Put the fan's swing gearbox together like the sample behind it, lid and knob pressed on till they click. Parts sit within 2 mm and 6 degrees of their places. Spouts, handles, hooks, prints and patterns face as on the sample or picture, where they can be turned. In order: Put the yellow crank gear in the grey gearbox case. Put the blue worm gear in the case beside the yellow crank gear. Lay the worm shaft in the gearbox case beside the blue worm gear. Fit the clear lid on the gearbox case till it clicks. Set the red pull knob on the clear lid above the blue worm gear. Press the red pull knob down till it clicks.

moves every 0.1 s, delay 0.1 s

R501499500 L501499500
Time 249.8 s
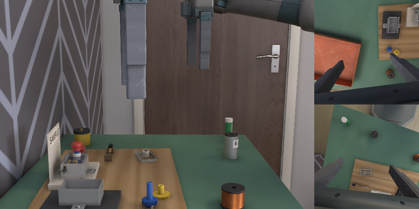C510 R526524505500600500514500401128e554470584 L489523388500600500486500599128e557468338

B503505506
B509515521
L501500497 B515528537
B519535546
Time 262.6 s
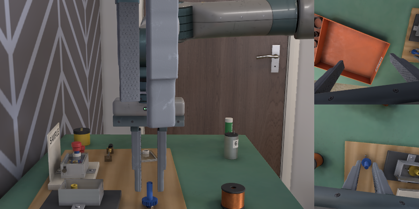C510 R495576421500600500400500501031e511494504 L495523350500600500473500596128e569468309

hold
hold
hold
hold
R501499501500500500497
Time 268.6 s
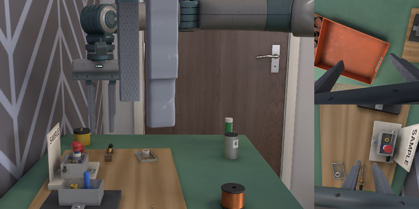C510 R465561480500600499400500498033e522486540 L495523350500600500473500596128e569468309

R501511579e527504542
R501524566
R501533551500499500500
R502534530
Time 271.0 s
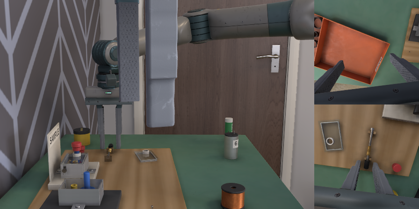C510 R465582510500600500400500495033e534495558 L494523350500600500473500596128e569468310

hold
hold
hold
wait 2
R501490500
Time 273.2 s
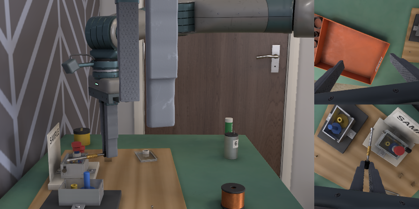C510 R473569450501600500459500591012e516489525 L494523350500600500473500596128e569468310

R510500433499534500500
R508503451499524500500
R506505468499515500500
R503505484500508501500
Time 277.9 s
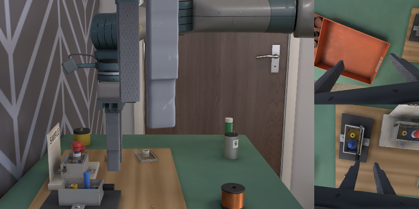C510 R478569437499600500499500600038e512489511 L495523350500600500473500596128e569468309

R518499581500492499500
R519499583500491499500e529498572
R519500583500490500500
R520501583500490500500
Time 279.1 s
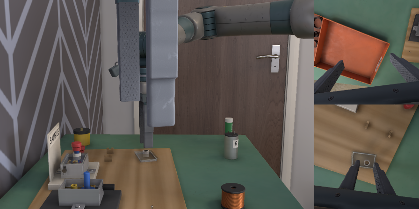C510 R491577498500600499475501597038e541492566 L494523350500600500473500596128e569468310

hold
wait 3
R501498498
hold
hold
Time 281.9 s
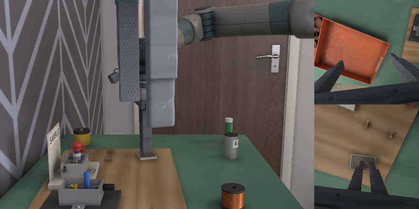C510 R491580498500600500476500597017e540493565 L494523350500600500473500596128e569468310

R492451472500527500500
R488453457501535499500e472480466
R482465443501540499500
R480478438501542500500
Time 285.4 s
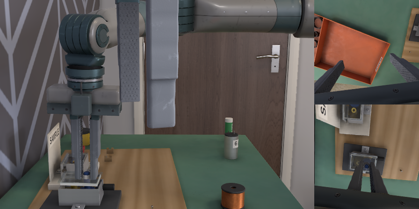C510 R465570422497600505600503498017e510489491 L495523350500600500473500596128e569468310

hold
hold
R502499500
R503499499
R503500499499500499500
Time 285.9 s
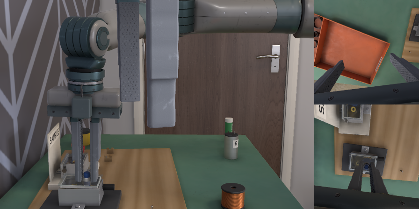C510 R465571422497600505600503498017e510490491 L495523350500600500473500596128e569468309

R502501499498500499500
R501503501496500498500
R501504501496500497500
hold
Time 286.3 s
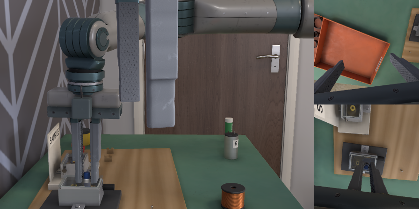C510 R465572421498600503600502498017e510490492 L495523350500600500473500596128e569468309

R501501501
hold
hold
R501505501
R501509501
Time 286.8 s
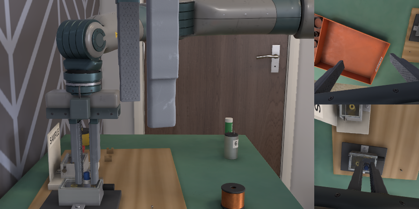C510 R465572421500600501600500498017e510491493 L495523350500600500473500596128e569468309

R501514501
R501519501
R501524501
R501526501
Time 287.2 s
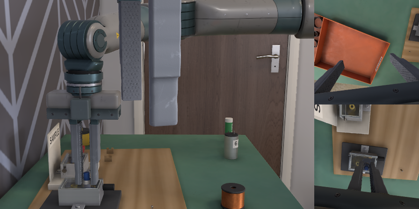C510 R465572421499600500600501498017e510492492 L495523350500600500473500596128e569468310

R501527501
R501527502500500499500
hold
hold
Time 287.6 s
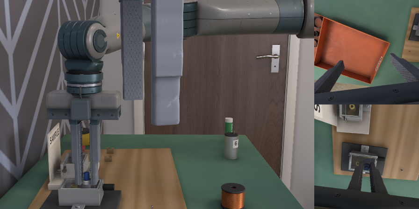C510 R465573421499600500600501498017e510493492 L496522350500600500473500596128e568469310

hold
R501530502
R501533502
hold
hold
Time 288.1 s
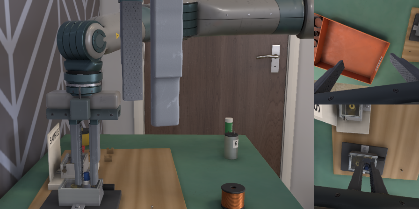C510 R465573421499600500600500498017e510493491 L496523350500600500473500596128e568469310

hold
R501529502
R501523502
R501515502
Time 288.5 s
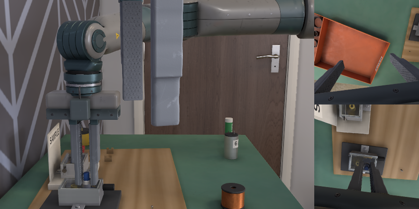C510 R465573421500600500600500498017e510493491 L495523350500600500473500596128e568469310

R502508502
R502502501
R502498501
hold
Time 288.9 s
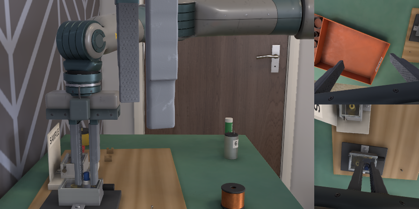C510 R465573421500600500600500498017e510492492 L494523350500600500473500596128e568469310

R502497501
hold
hold
hold
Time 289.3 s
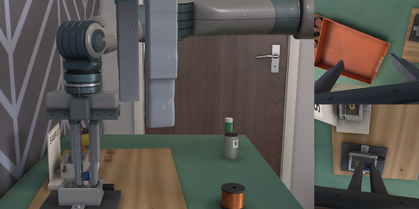C510 R465573421500600500600500498017e510492493 L494523350500600500473500596128e569468310

R501497501500500500510
hold
hold
hold
hold
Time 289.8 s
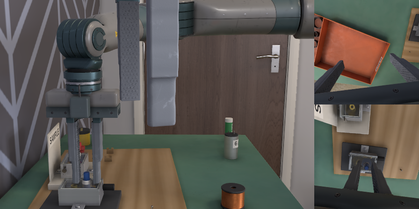C510 R465572422500600500600500498027e510491493 L495523350500600500473500596128e569468309

hold
hold
hold
R502492501
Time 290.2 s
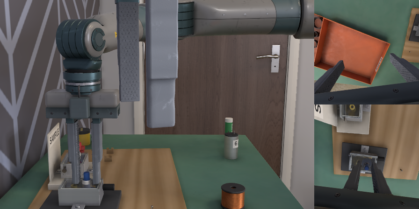C510 R465572422500600500600500498027e510492493 L495523350500600500473500596128e569468310

R501484502
R500474507
R498469515500500500516
R493472534
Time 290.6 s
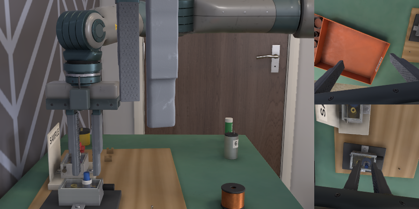C510 R465567423500600500600500498027e510489494 L495523350500600500473500596128e569468310

R488478553
R484488570
R482493578
R482498580
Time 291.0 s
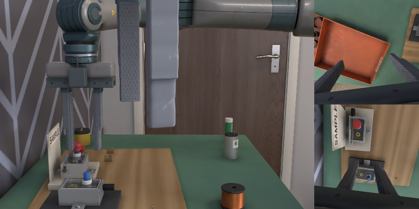C510 R461560440500600500600500498043e511485506 L495523350500600500473500596128e569468309

R482499580e512499549
R482499580
R482499580
R482500580
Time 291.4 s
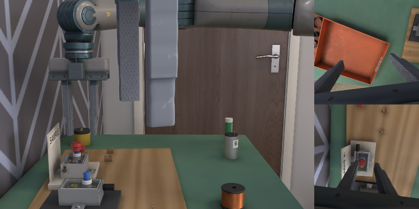C510 R454560467500600500600500498043e515485524 L495523350500600500473500596128e569468309

R483502580
R483508579
R484516575
R486529561
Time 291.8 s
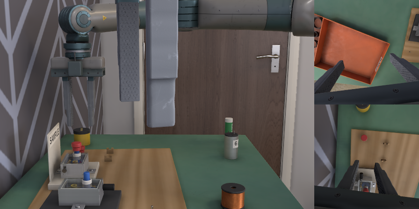C510 R448561493500600499600500498043e520486537 L495523350500600500473500596128e569468309

R490538543
R495537524501499500500
R498529511
R501516503
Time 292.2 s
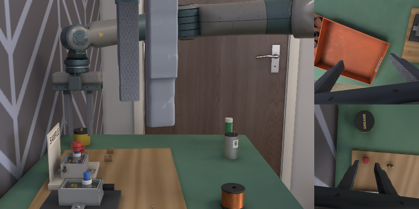C510 R445573508501600500600499499043e522492541 L494523350500600500473500596128e569468309

hold
R502500499500500501500
hold
hold
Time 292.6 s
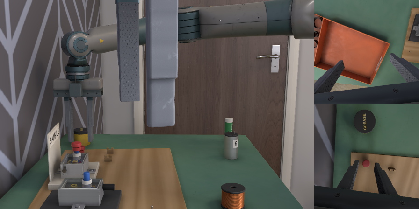C510 R445576508500600500600500499043e522494541 L495523350500600500473500596128e569468309

hold
hold
hold
R502498498
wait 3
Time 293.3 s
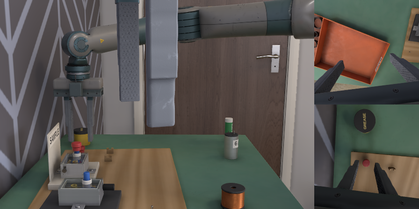C510 R445576508500600500600500499043e523494541 L495523350500600500473500596128e569468309

R501506499
R500513499
R500518499
R500516499
R501510499
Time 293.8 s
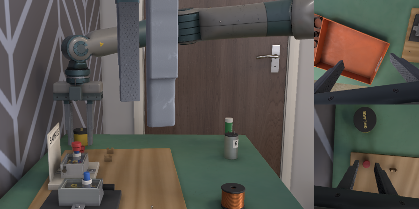C510 R444580508500600500600500499043e522496541 L495523350500600500473500596128e569468309

hold
hold
R502499500500500500474
hold
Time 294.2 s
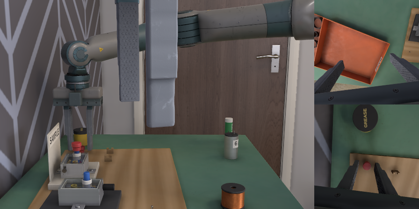C510 R444583508500600500600500499043e522497540 L495523350500600500473500596128e569468309

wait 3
R502499500500500500495
hold
hold
R501499499
R501497499
R501491499
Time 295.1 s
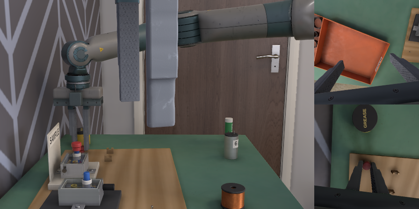C510 R445583508500600500600500499021e522497540 L495523350500600500473500596128e569468309

R501483499
R502468496
R504455490
R507446476e496472494 Le498503502
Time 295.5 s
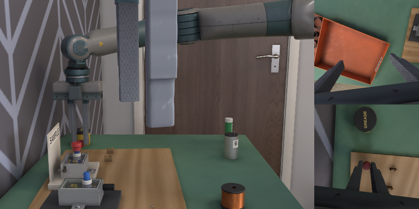C510 R444577507500600500600500499021e522495541 L494523350500600500473500596128e569468309

R511445460
R515457443501500500500
R518471432
R520486426
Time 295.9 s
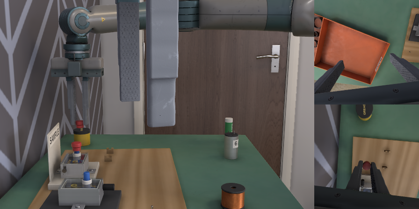C510 R448560494500600500600500499021e521486539 L495523350500600500473500596128e569468309

R520494423
R520498422
R521499421
R521499421
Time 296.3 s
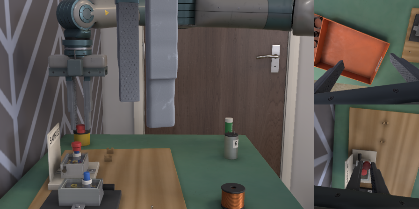C510 R453558468500600501600500499021e517484528 L494523350500600500473500596128e569468309

R521499422
R520500422
R520501424e491501441
R518504431e494501444
